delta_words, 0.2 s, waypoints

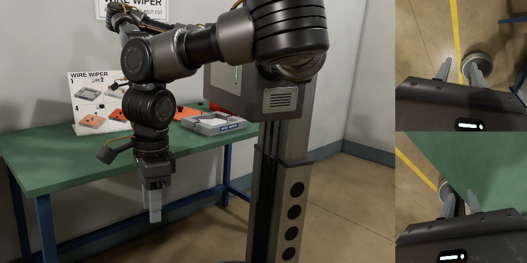R -211 345 1165, 0 100 0, -26 0 96, 30. L -82 345 562, 0 100 0, -37 0 93, 44. Base. Camera 481, 1 31 95, 100 -2 0

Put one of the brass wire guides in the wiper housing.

R right 3 up 1 away 1 tipaway 0 L right 2 up 2 away 1 tipaway 0 B475500495
